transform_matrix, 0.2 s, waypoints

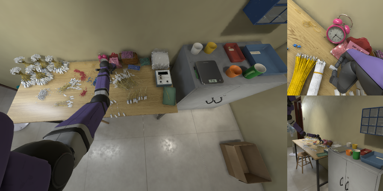R -64 643 9, 0 -9 -100, -1 100 -9, 0, tips 17 37 104, 19 58 104, 7 33 79, -8 30 72, -18 31 64. Base. Camera 204 56 813, 3 36 -93, 100 -8 0
matrix: -1.000 -0.012 -0.003 -0.064 -0.012 0.996 -0.087 0.643 0.004 -0.087 -0.996 0.009; gripper: 0.000; thumb: 0.017 0.037 0.104; index: 0.019 0.058 0.104; middle: 0.007 0.033 0.079; ring: -0.008 0.030 0.072; little: -0.018 0.031 0.064
base: 0.000 0.000 0.000

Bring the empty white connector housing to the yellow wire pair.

matrix: -1.000 -0.003 -0.001 -0.064 -0.003 0.996 -0.090 0.638 0.001 -0.090 -0.996 0.022; thumb: 0.017 0.038 0.103; index: 0.020 0.056 0.103; ring: -0.008 0.030 0.071; little: -0.017 0.031 0.065
